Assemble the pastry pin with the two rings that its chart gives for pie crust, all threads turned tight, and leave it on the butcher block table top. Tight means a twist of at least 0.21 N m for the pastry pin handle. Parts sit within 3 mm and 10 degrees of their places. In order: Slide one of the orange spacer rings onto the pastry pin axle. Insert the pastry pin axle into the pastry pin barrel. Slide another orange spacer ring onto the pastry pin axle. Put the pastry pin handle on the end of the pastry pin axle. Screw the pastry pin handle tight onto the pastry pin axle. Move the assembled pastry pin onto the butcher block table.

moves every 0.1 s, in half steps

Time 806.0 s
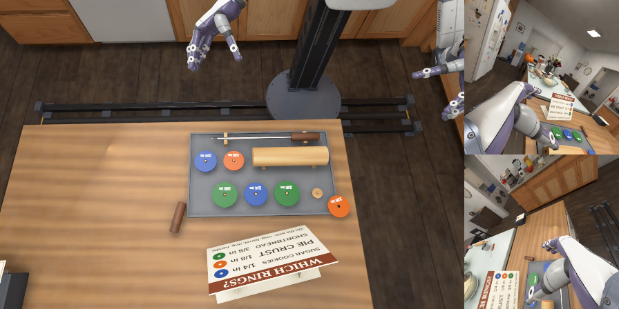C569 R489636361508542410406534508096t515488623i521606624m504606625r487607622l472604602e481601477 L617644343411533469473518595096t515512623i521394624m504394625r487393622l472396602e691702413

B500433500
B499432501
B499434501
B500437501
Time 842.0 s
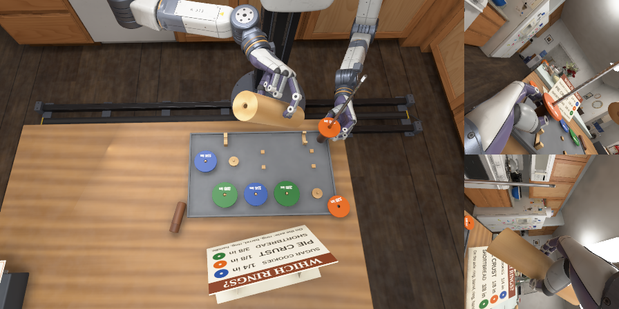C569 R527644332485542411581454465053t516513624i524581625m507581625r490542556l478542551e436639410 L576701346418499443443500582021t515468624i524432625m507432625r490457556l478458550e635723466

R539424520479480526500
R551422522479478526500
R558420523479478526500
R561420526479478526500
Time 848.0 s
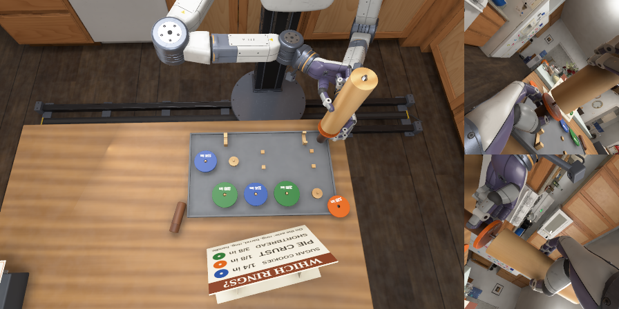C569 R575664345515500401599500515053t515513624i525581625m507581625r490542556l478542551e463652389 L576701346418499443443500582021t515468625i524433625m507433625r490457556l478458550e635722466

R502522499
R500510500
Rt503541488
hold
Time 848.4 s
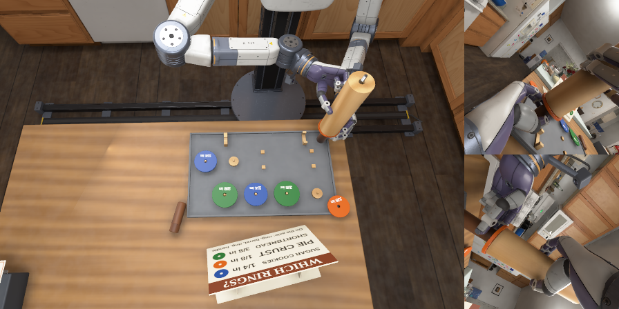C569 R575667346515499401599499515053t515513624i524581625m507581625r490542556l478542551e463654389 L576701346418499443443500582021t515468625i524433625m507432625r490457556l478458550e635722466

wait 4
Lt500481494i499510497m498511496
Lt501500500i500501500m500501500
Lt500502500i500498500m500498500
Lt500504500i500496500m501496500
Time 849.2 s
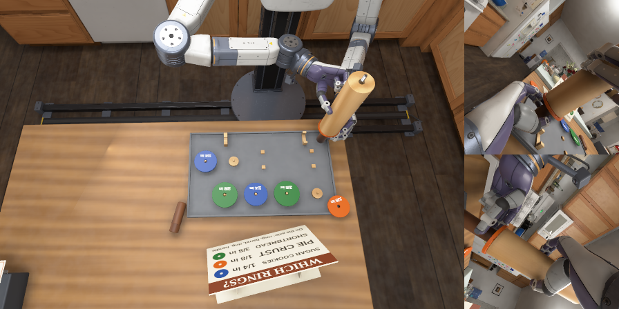C569 R575667346515500401599499515053t515513624i524581625m507581625r490542556l478542551e463654389 L576701346418500442442500582026t516471625i525431625m507431626r490457556l478458550e635722466

Lt499512499i500489500m500490500r500501502l500501501
Lt499514499i499489500m500490500r500502506l501502505
Lt499509500i499496500m499496500r500501504l500501504
Lt500503500i499502500m499501500r500503504l501502504
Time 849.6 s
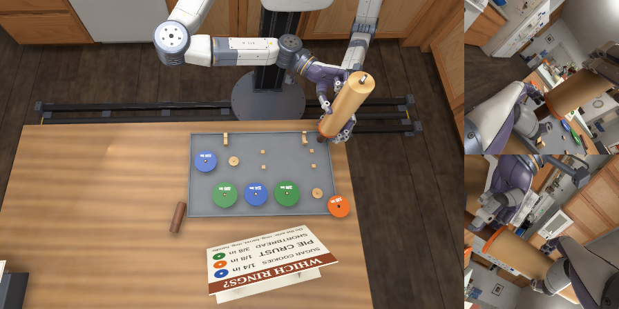C569 R575667346515500401599499515053t515513624i524581625m507581625r490542556l478542551e463654389 L576702346418500442442500582047t515483624i524422625m507422626r490459560l478460554e635722466

L509498505t500503500i500499500m499499500r500501505l500501504
L522494515i500498500l501501504
L535492520498502496500t500508500i500492500m500492500l500500504
L541490519499504492500r500500502
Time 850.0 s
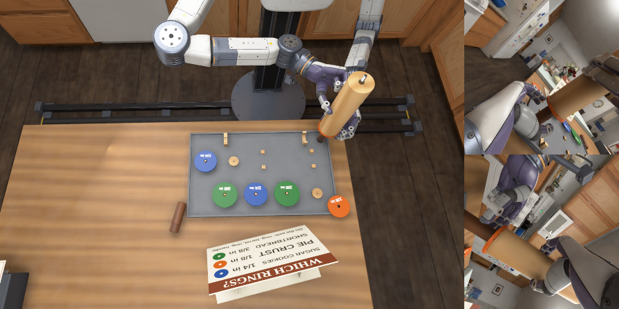C569 R575667346515500401599499515053t515513624i524581625m507581625r490542556l478542551e463654389 L581701349418501443443501582055t515488624i524418626m506418626r490460565l478461559e639721468

L542490506500506485500i500495500m500495500r500500501e584470488
L537492489501508478500e597458463
L530492474501512471500t500502500i500498500m500498500
Rt505541488 L527494467501514467500
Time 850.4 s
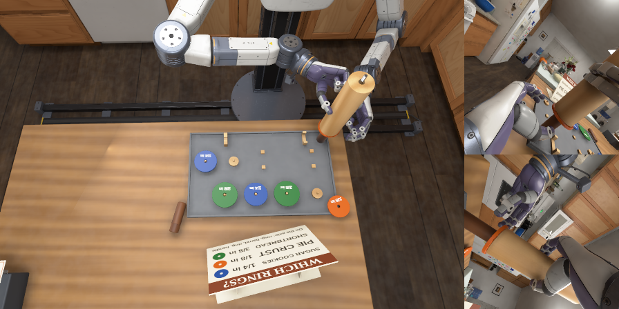C569 R575667346515500401599499515053t515513624i524581625m507581625r490542556l478542551e463654389 L588699347416515449449509586062t515492625i524415625m506415626r490460566l478461560e657713462

L526494465500516465500t500502500i500498500m500498500
L526494463500516463500
L526496463501516462500t500502500i500498500m500498500
L526494463501516462500i500499500
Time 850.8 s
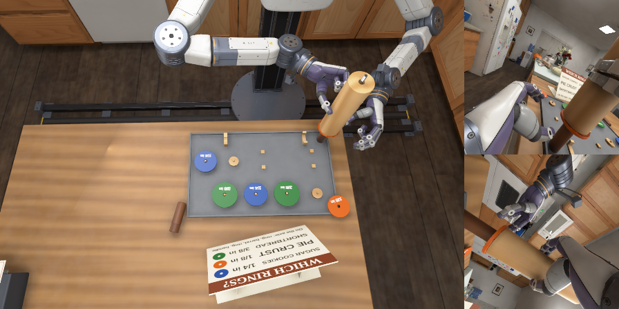C569 R575667346515500401599500515053t515513624i524581625m507581625r490542556l478542551e463654389 L593699340417537458463521591066t515493625i524413626m506413626r490460566l478461560e675697447

L526494463501514462500t500502500i500498500m500498500
L524494464500514465500i500499500
L524494464500516465500t500502500i500498500
L524494464502516464500i500499500m500499500
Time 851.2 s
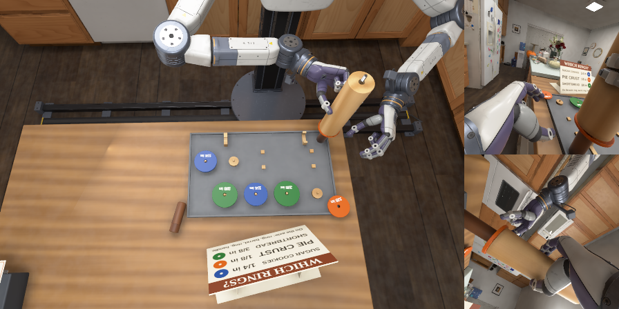C569 R575667346515500401599500515053t515513624i524581625m507581625r490542556l478542551e463654389 L598699333425556466479528594069t515495625i524411626m506411626r490460566l478461560e684679435

L526494463501514462500i500499500m500498500
L523494462501514462500t500501500i500499500
L521494463500516463500t500502500i500498500
L519494464500516463500e496416450
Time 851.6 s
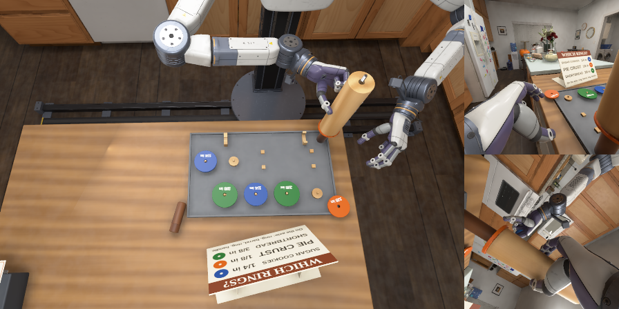C569 R575667346515500401599500515053t515513624i524581625m507581625r490542556l478542551e463654389 L603699325438574474497531595072t515497625i524410626m507410626r490460566l478461560e686662424

L517494462502514464500t500502500m500499500e490422452
L515494463502514464500i500499500
L512496462503514466500i500499500m500498500
L510496463501514467500t500501500i500499500
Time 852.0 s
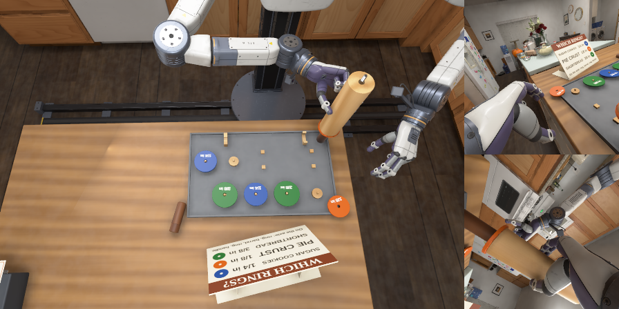C569 R575667346515500401599500515053t515513624i524581625m507581625r490542556l478542551e463654389 L607698318456587480513528595075t515498625i524409626m507408626r490460566l478461560e683648415

L508496462501512467500t500502500i500498500m500498500
L505496461501512467500
L501496461504512468500t500502500i500498500m500498500
Re500498500 L496498460505512470500e457468455
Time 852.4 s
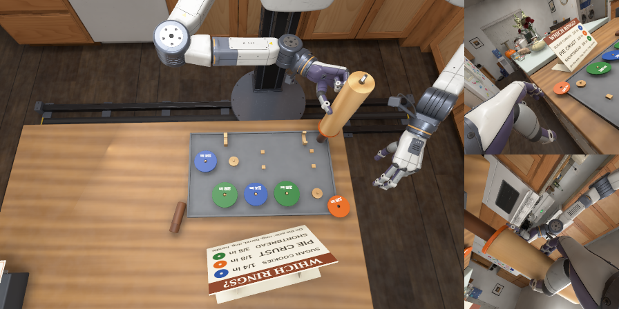C569 R575667346515500401599500515053t515513624i524581625m507581625r490542556l478542551e463654389 L608698311474595484527523594079t515500625i524407626m507407626r490460566l478461560e677641407

L489498459505510472500t500502500i500497500m500497500
L484496457503508472500i500498500
L472496455504506474500t500504500i500496500m500496500
L461496454506504478500
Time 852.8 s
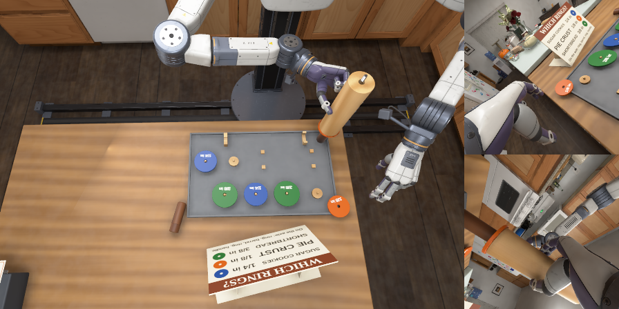C569 R575667346515500401599500515053t515513624i524581625m507581625r490542556l478542551e463654389 L605697302492599489536514592086t515503625i524403626m507403626r490460566l478461560e666637397

L442496451508502483500t500506500i500495500m500495500
L421498447511498489500
L408502448510494493500t500505499i500495499m500494500e382498442
L409506450510494493500e378508454
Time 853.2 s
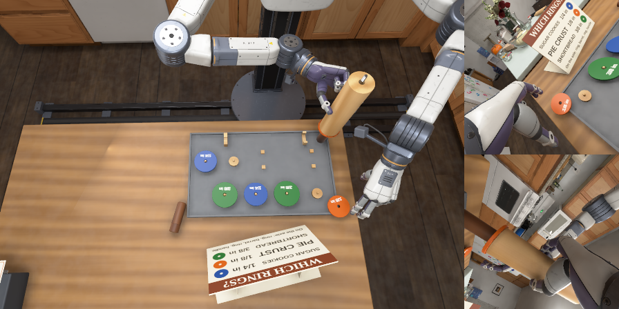C569 R575667345515500401599500515053t515513624i524581625m507581625r490542556l478542551e463654389 L589697292499600496535504594096t515509624i524398625m507397626r490460566l478461560e646636386

L431514460507494495500t501504499i500496499m500495500e396516466
L460528478
L487530490
L499522498
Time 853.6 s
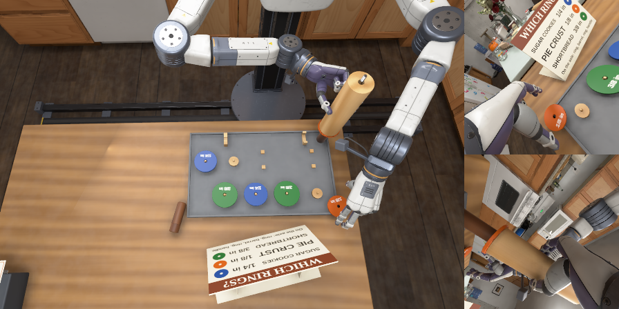C569 R575667345515500401599500515053t515513624i524581625m507581625r490542556l478542551e463654389 L582702288501600499533501594096t515512623i524394624m507394626r490460566l478461560e632640382

L502510499
L500504500500500500500
hold
hold
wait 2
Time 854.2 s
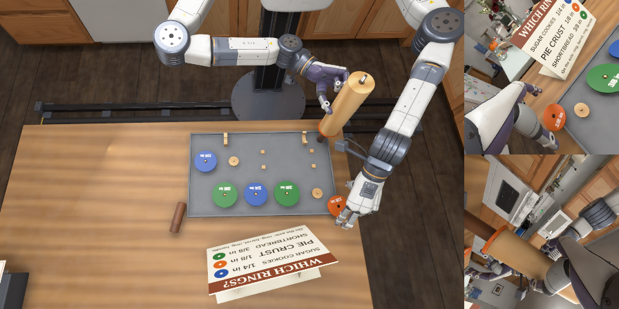C569 R575667346515500401599500515053t515513624i524581625m507581625r490542556l478542551e463654389 L582703288500600499533501594096t515512623i524394624m507394626r490460566l478461560e631641382

Li498500500m499507500
Li496500500m498531495
Li493500500m498554475
Li493500499m500553458
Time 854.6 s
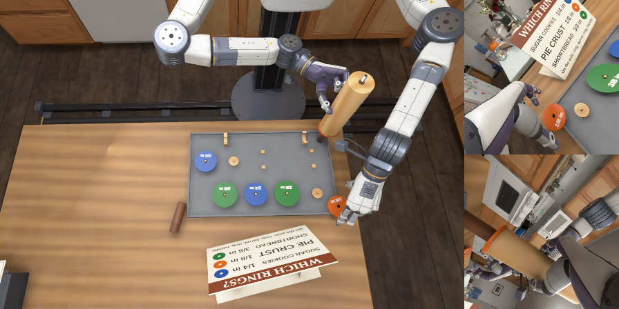C569 R575667346515500401599500515053t515513624i524581625m507581625r490542556l478542551e463654389 L582703288501600499533501594082t515512623i519395624m503437613r490460566l478461560e632641382

Lm502532456
Lm502511472
hold
Lm500500496
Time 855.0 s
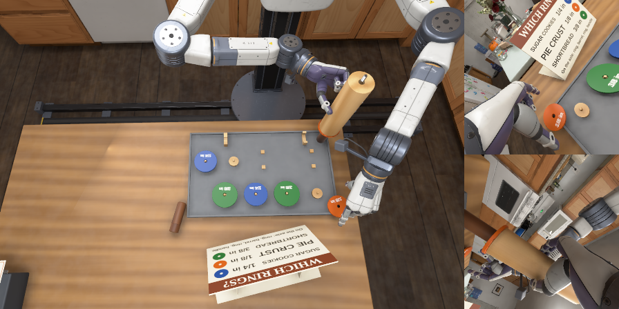C569 R575667346515500401599500515053t515513624i524581625m507581625r490542556l478542551e463654389 L582702288501600498533501594072t516512623i515394623m506456575r490460566l478461560e632641382

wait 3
Rt506541488m499481496 Lt500495501i500510502
Lt500488501i500512502
Lt499488501
Lt500489499i500507500
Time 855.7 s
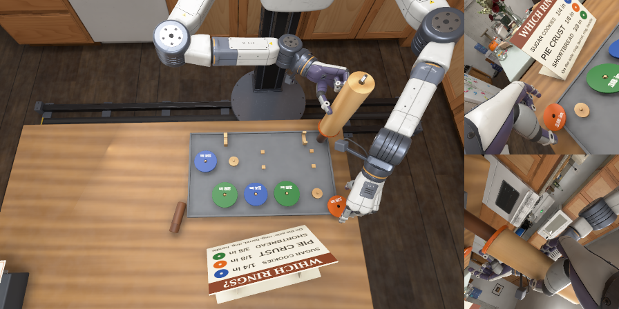C569 R575667346515500401599500515053t515513624i524581625m506581625r490542556l478542551e463654389 L582702288501600498533501594057t516502624i516405625m506456575r490460566l478461560e632641382

Lt499495500i499505499
Lt500496500i499503500
L499502498501500502500t500499500i500502499
L502502499504500509500t497498499
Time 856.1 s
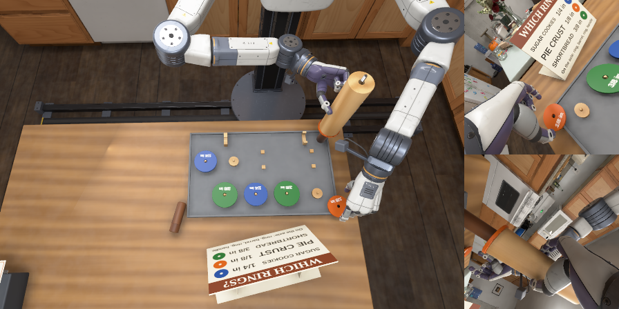C569 R575667346515500401599500515053t515513624i524581625m506581625r490542556l478542551e463654389 L582703288500600499533501594048t515496624i515411625m506456575r490460566l478461560e631641382

L504502498508500518500
L506504499508500525500t498500500
L506510499508500523500
L504518500505500517500t501500500
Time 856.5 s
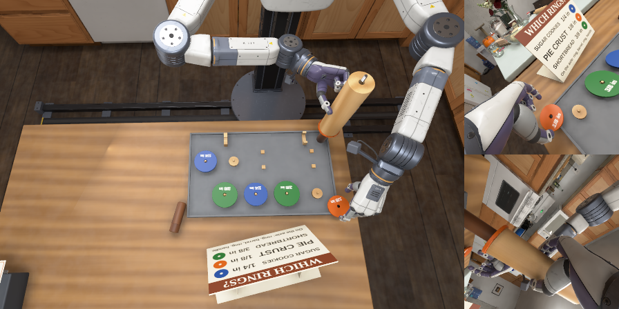C569 R575667346515500401599500515053t515513624i524581625m506581625r490542556l478542551e463654389 L582704288485599504533501594047t513496624i515411624m506456575r490460566l478461560e634645382

L500524500505500511500t501500500
R499504498502500499500 L499530498502500506500t501500500
L499532498t502500500
L500532500t501500500
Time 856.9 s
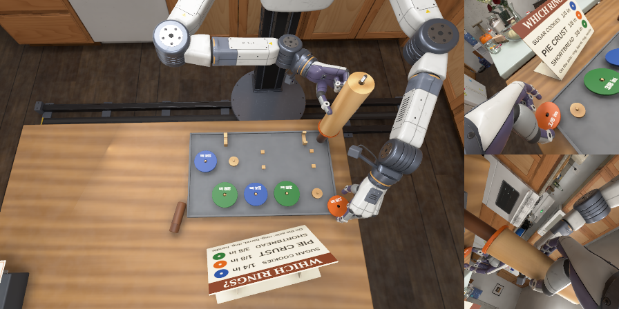C569 R575667345515500401599499515053t515513624i524581625m506581625r490542556l478542551e463654389 L582709288481598506533501594047t514496624i515411624m506456575r490460566l478461560e632650382

L500532500
L500528500
L499520498
L500514500
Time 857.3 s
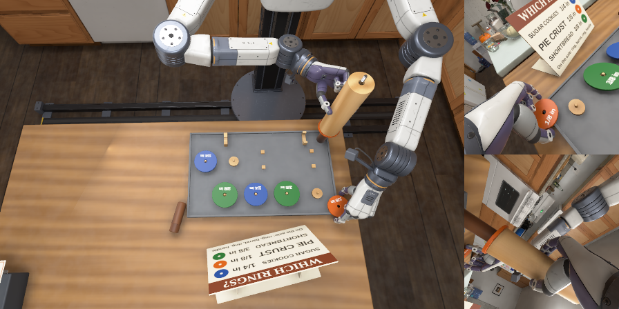C569 R575667345515500401599499515053t515513624i524581625m506581625r490542556l478542551e463654389 L582714288481598506533501594047t514496624i515411624m506456575r490460566l478461560e631653383

L500508500
hold
hold
Lt501499498i500503495
Lt501496493i500505492
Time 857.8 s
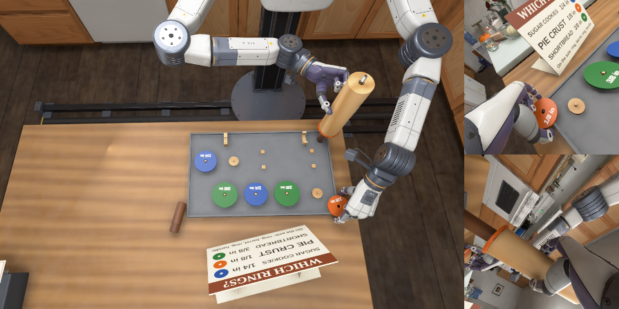C569 R575667345515500401599499515053t515513624i524581625m506581625r490542556l478542551e463654389 L582715289481598506533501594046t515495623i515412623m506456575r490460566l478461560e631653383

hold
Lt500497493i500504492
Lt500493501i500507502m500500499l501500499
Lt500485502i501514502m500500497r500500497l501500497
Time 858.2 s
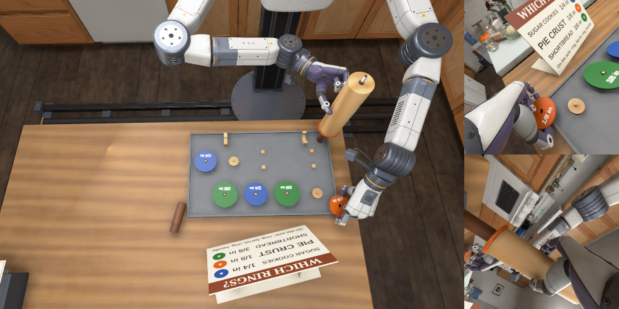C569 R575667345515500401599499515053t515513624i524581625m506581625r490542556l478542551e463654389 L582715289481598506533501594042t515493616i515416615m506456574r490460566l478461560e631653383

Lt501477501i502520501
Li503521497m500500497r500500497
Lt502478496i502521495m500500497r500500497l501499497
Lm500500497
